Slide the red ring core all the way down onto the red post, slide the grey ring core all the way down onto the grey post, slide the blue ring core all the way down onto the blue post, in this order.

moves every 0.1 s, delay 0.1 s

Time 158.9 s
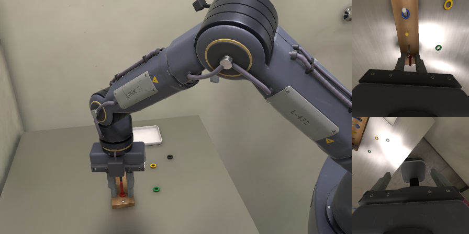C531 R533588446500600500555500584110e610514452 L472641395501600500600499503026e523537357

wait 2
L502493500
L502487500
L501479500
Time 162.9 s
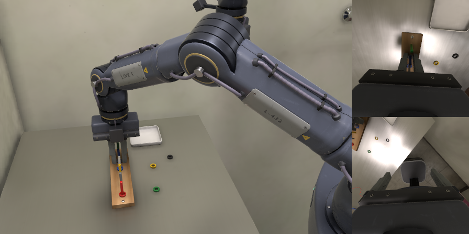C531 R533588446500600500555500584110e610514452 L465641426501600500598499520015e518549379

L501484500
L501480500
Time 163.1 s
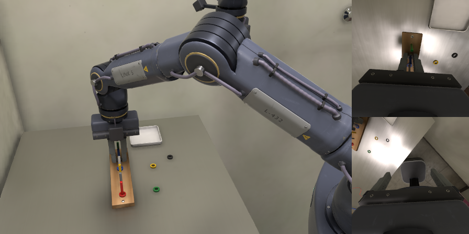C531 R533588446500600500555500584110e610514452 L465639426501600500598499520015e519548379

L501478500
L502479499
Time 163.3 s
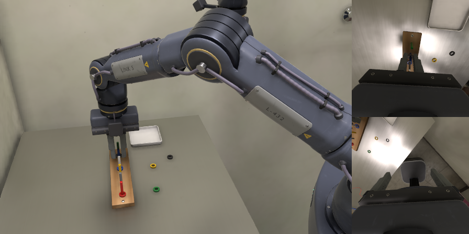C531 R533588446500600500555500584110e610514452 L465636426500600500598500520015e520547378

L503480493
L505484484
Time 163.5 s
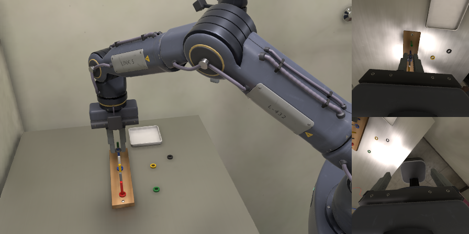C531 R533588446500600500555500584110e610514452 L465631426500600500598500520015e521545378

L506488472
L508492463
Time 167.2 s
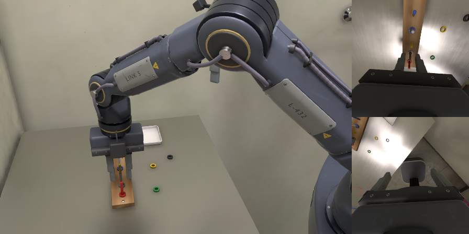C531 R533588446500600500555500584110e610514452 L470635403500600500598500520026e524535362

L496492526
L495498532
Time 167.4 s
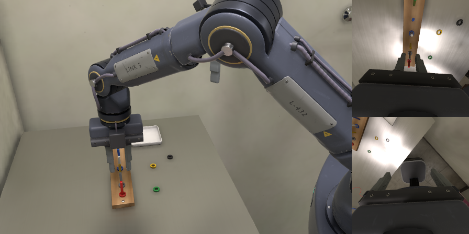C531 R533588446500600500555500584110e610514452 L470630406500600500598500520026e525535364

L496505530
L497510521
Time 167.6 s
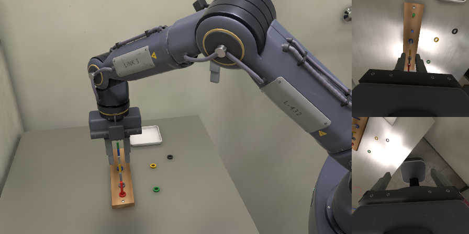C531 R533588446500600500555500584110e610514452 L468630413500600500598500520026e523537368

L499513511
L500513504
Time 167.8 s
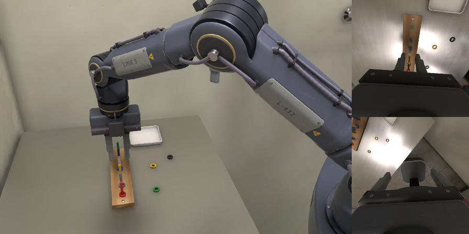C531 R533588446500600500555500584110e610514452 L468631417501600500598500520026e522540372

L501509500
L501506499
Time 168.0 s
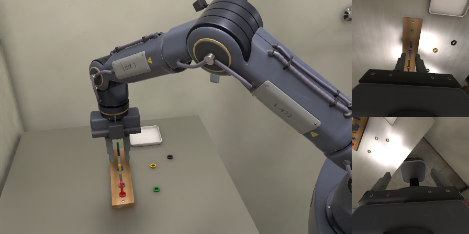C531 R533588446500600500555500584110e610514452 L467635419500600500598500520026e521542373

hold
hold
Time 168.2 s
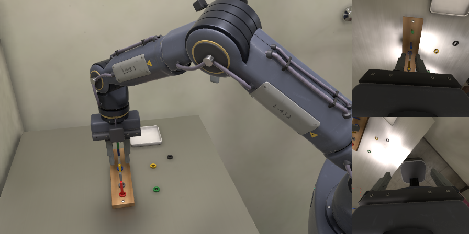C531 R533588446500600500555500584110e610514452 L467636419500600500598500520026e521542373

hold
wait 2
L501505500
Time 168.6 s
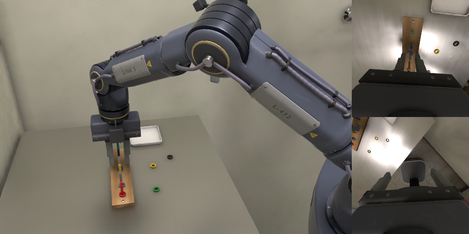C531 R533588446500600500555500584110e610514452 L467636419500600500598500520026e521543373

L501510500
L501511500
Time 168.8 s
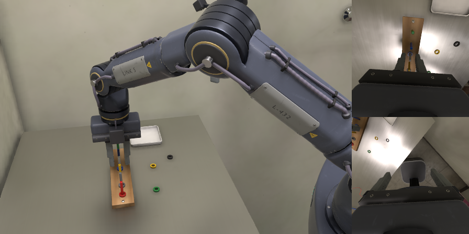C531 R533588446500600500555500584110e610514452 L467637419500600500598500520026e521543373

L501508500
L501505500
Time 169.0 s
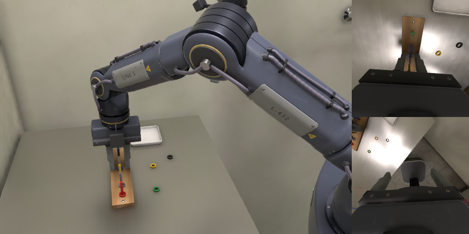C531 R533588446500600500555500584110e610514452 L467640419500600500598500520026e520544374

hold
hold
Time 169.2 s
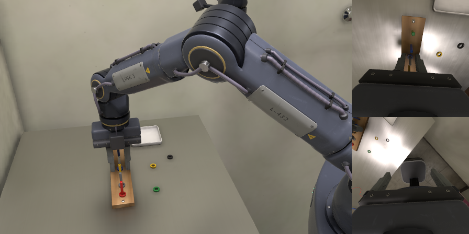C531 R533588446500600500555500584110e610514452 L467641419500600500598500520026e519545374

L501499500500500500483
hold
hold
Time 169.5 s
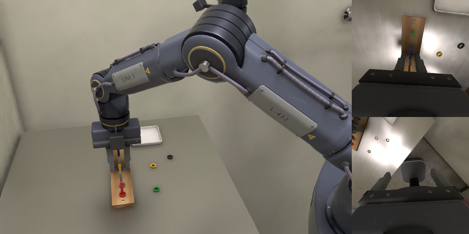C531 R533588446500600500555500584110e610514452 L467641419500600500598500520026e519545374

hold
hold
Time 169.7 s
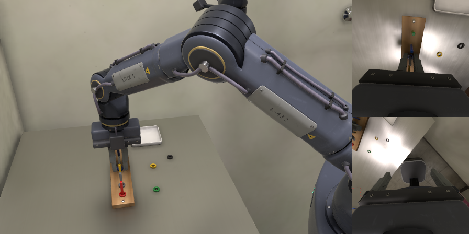C531 R533588446500600500555500584110e610514452 L467641419500600500598500520015e519545374

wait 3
L501495500
L501490500
L501484500
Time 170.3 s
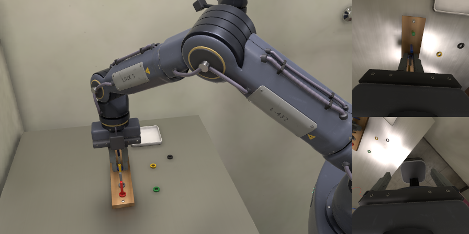C531 R533588446500600500555500584110e610514452 L467641419500600500598500520015e519545374

L501480500
L501478500
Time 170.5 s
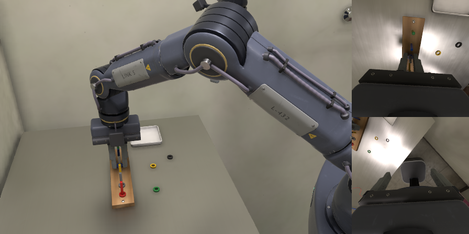C531 R533588446500600500555500584110e610514452 L467638419500600500598500520015e520543373

L501479502
L500483507
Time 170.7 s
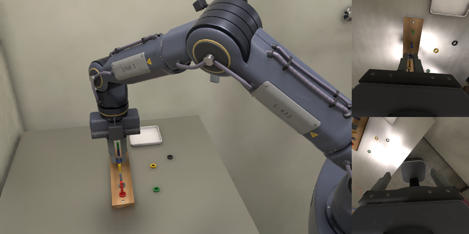C531 R533588446500600500555500584110e610514452 L467633419500600500598500520015e521542373

L499487513
L498495517
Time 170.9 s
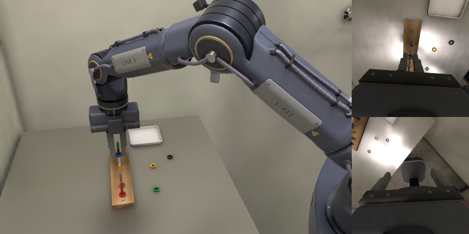C531 R533588446500600500555500584110e610514452 L467630420500600500598500520015e522541373

L498501517
L499504512
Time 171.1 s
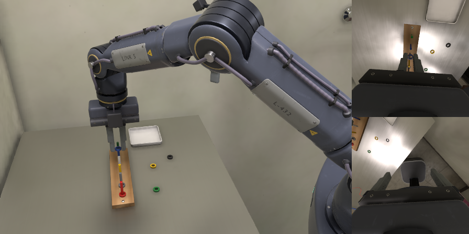C531 R533588446500600500555500584110e610514452 L466628423500600500598500520015e522542375

L500505506
hold
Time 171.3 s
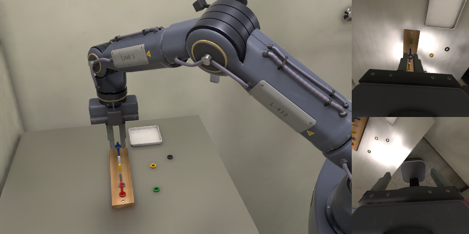C531 R533588446500600500555500584110e610514452 L465629426501600500598499520015e521544378

hold
hold
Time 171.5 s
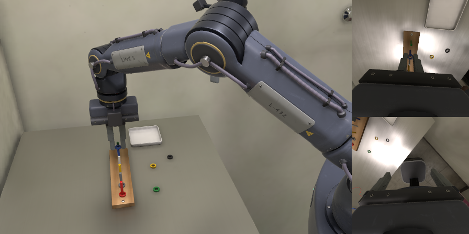C531 R533588446500600500555500584110e610514452 L465630427500600500598500520015e521545378

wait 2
L501500500
L501501500
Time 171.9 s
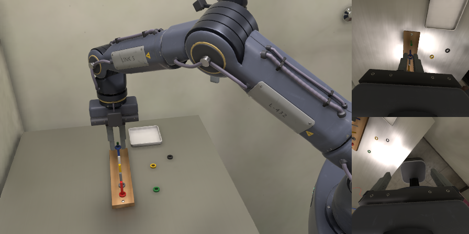C531 R533588446500600500555500584110e610514452 L465630427500600500598500520015e521545378

L501503500
L502505499
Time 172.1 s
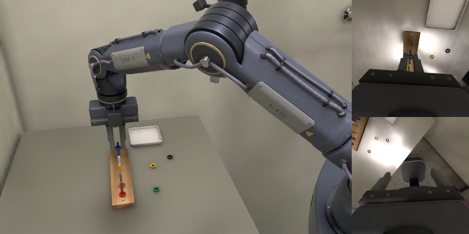C531 R533588446500600500555500584110e610514452 L465631427500600500598500520015e521545378

L502509499
L501513500
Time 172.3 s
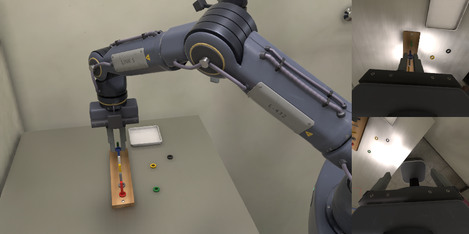C531 R533588446500600500555500584110e610514452 L465632426501600500598500520015e521545378

L501516500
L501517500
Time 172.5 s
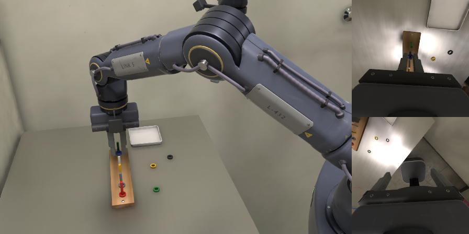C531 R533588446500600500555500584110e610514452 L465636427501600500598500520015e520546379

L501514500
L501510500500500500515
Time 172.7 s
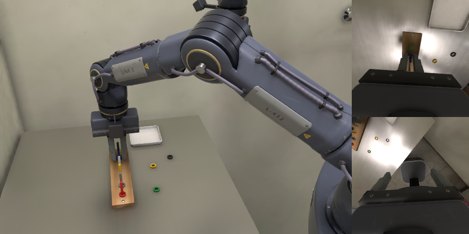C531 R533588446500600500555500584110e610514452 L465639426501600500598500520015e519548379

L501504500500500501511
hold
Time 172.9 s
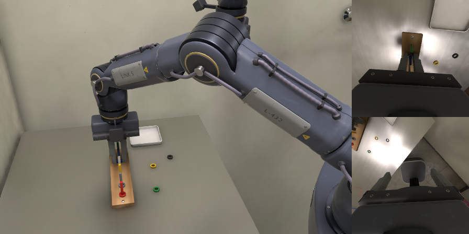C531 R533588446500600500555500584110e610514452 L465641426501600500598499520015e519549379

hold
hold
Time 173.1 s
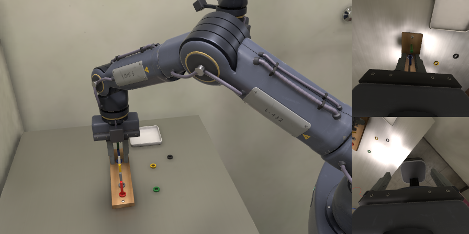C531 R533588446500600500555500584110e610514452 L465641426500600500598500520029e519549379

hold
hold
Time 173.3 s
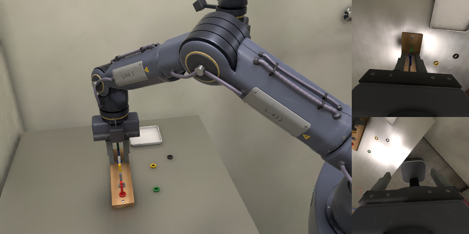C531 R533588446500600500555500584110e610514452 L465641426500600500598500520026e519549379

hold
L501493500
L501485500
L501474500
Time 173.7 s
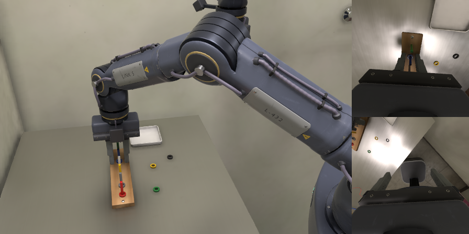C531 R533588446500600500555500584110e610514452 L465641426500600500598500520026e519549379

L502466500
L502464498e505489492
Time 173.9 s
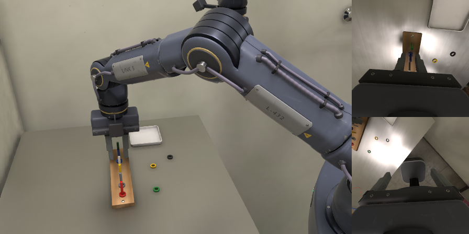C531 R533588446500600500555500584110e610514452 L465636426500600500598500520026e520546379

L502466495
L502471492
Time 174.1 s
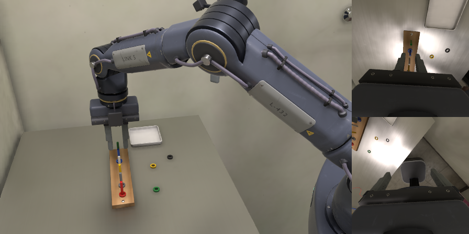C531 R533588446500600500555500584110e610514452 L466628426500600500598500520026e521543377

L503477492
L503485494
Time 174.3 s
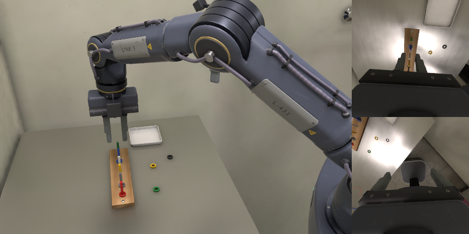C531 R533588446500600500555500584110e610514452 L466622425500600500598500520026e523541375

L502490496
L501495498
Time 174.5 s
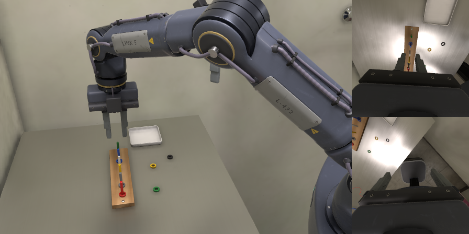C531 R533588446500600500555500584110e610514452 L466619424500600500598500520026e524539374

hold
hold
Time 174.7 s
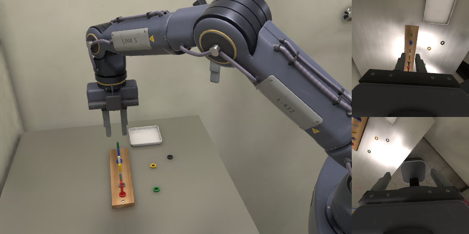C531 R533588446500600500555500584110e610514452 L466618423500600500598500520026e524539373

hold
hold
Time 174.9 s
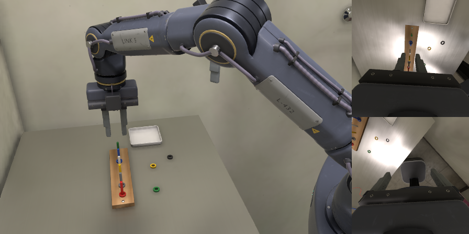C531 R533588446500600500555500584110e610514452 L466618423500600500598500520026e524539374

hold
hold
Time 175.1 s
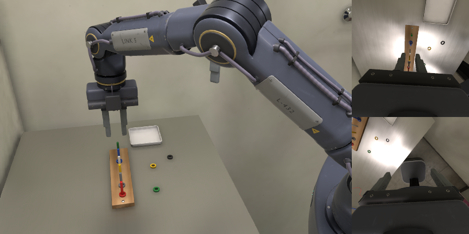C531 R533588446500600500555500584110e610514452 L466618423500600500598500520026e524539374

hold
hold
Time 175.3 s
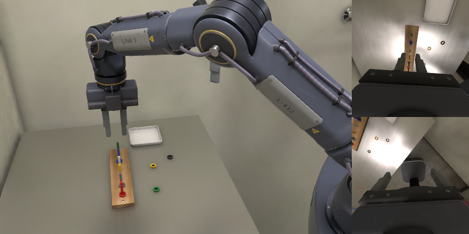C531 R533588446500600500555500584110e610514452 L466618423500600500598500520026e524539374

hold
hold
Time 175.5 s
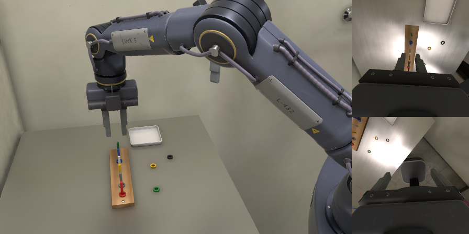C531 R533588446500600500555500584110e610514452 L466618423500600500598500520026e524539374

done
